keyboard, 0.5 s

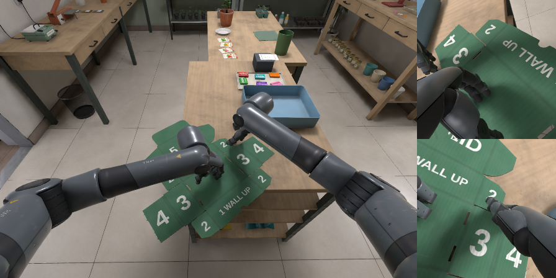R 148 605 458, 21 85 -48, -35 53 78, 27, tips 58 103 74, 33 140 101, 6 153 101, -22 144 97. L -3 628 362, -25 96 -16, -81 -30 -50, 60, tips 16 -8 123, 27 -85 125, 6 -85 124, -16 -85 121. Base. Head 0 49. Camera 1438, 0 75 66, 100 0 0

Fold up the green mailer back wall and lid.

R> a1 f5 L> index 0 0 -1
